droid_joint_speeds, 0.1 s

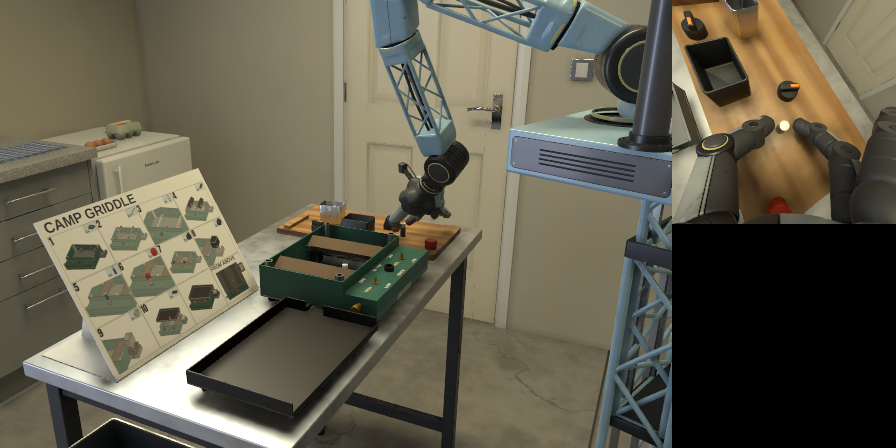R joints -35 64 -23 135 14 -48 114, 606 10 56, 64 -22 -74, -16 -97 16, 24, tips 0 -25 176, 30 123 159, 0 22 178, -30 125 157. Torso joints 701. Base. Camera -452 1228 611, 70 -64 -33, -68 -74 -1

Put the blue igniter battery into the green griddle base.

[0.00, 0.00, 0.00, 0.00, 0.00, 0.00, 0.00, 0.90, 0.000, 0.000, 0.000, 0.000, 0.000, 0.000, 0.000, 0.000, 0.000, 0.000, 0.000, 0.000, 0.000, 0.000, 0.000, 0.00]
